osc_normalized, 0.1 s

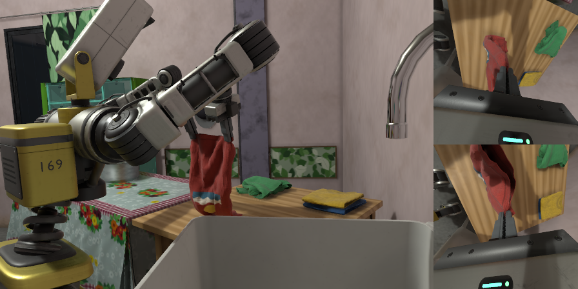R 453 -84 291, 32 14 -94, 94 5 33, 3. L 445 71 292, 34 -10 -94, 94 5 33, 3. Base. Camera -309 -838 400, 68 72 -12, 72 -69 -5

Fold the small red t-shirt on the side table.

[0.040, -0.005, 0.050, 0.000, -0.029, 0.000, 0.99, 0.043, -0.005, 0.049, -0.001, -0.030, 0.000, 0.99, 0.000, 0.000, 0.000]
